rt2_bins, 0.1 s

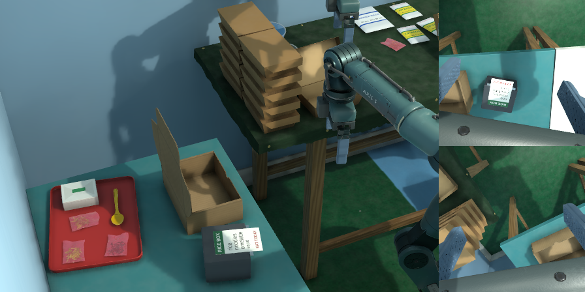R 383 -228 412, 0 0 -100, 0 100 0, 110. L 464 125 362, 0 0 -100, 0 100 0, 110. Base. Camera 756 1304 1349, -2 -77 -64, -100 6 -4

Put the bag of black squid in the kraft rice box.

0 128 128 128 128 128 128 93 126 131 120 127 131 146 0 128 128 128
